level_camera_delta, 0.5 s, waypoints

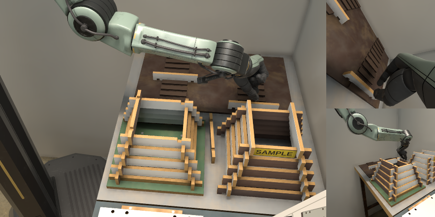R 265 734 754, 47 88 -13, 26 1 97, 0, tips 19 42 148, 21 71 150, 8 51 88, -13 48 79. Base. Camera 818, -2 73 69, 100 2 0

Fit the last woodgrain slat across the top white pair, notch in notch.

R500517500500496498501t500501500i500500500m500501501r500500499 B500500500
